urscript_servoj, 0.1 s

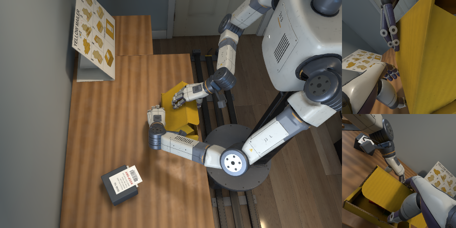R joints 16 20 -71 114 -21 -87 72, 388 -4 147, 13 0 -99, 99 -1 13, 91, tips 15 0 126, 21 105 124, 4 106 125, -13 107 122, -27 101 104. L joints 37 18 -60 56 103 -54 -90, 509 15 61, -1 -28 -96, 5 96 -28, 60, tips 15 -9 125, 22 -84 125, 4 -84 125, -12 -85 122, -28 -87 109. Torso joints 880. Camera 568 620 1256, -8 -47 -88, -100 8 5
servoj([0.2755, 0.3480, -1.2312, 1.9972, -0.3642, -1.5123, 1.2619]) # right
rq_move(14) # right
set_thumb([0.015, 0.000, 0.126]) # right
set_index([0.021, 0.105, 0.124]) # right
set_middle([0.004, 0.106, 0.125]) # right
set_ring([-0.013, 0.107, 0.122]) # right
set_little([-0.027, 0.101, 0.104]) # right
servoj([0.6493, 0.3216, -1.0452, 0.9788, 1.7929, -0.9511, -1.5761]) # left
rq_move(95) # left
set_thumb([0.015, -0.009, 0.125]) # left
set_index([0.022, -0.084, 0.125]) # left
set_middle([0.004, -0.084, 0.125]) # left
set_ring([-0.012, -0.085, 0.122]) # left
set_little([-0.028, -0.087, 0.109]) # left
set_torso([0.880])

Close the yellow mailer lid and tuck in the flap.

servoj([0.2751, 0.3302, -1.2010, 2.0989, -0.2970, -1.6375, 1.1942]) # right
rq_move(11) # right
set_thumb([0.014, -0.003, 0.125]) # right
set_index([0.021, 0.106, 0.124]) # right
set_middle([0.004, 0.106, 0.126]) # right
set_ring([-0.012, 0.106, 0.122]) # right
set_little([-0.028, 0.104, 0.102]) # right
servoj([0.6483, 0.3216, -1.0467, 0.9787, 1.7928, -0.9543, -1.5812]) # left
rq_move(96) # left
set_index([0.023, -0.083, 0.125]) # left
